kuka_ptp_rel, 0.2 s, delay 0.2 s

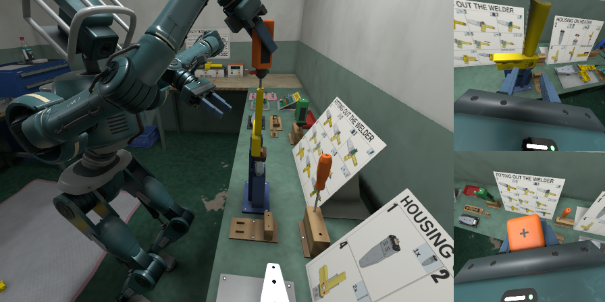R joints 111 0 -51 57 -110 98 20, 556 47 492, 53 36 -77, 57 -82 1, 42. L joints 122 29 -96 132 -123 83 99, 438 35 316, 85 -16 -50, -18 -98 0, 44. Torso joints 305. Base. Camera 651 -580 552, -27 82 -50, 95 30 -3

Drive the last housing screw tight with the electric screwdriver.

R: PTP_REL {A1 -0.47, A2 0.15, A3 -0.15, A4 0.58, A5 -0.09, A6 -0.18, A7 0.27}
R: GRIP(30.1)
L: PTP_REL {A1 -0.05, A2 0.03, A3 -0.03, A4 -0.07, A5 -0.03, A6 -0.07, A7 -0.07}
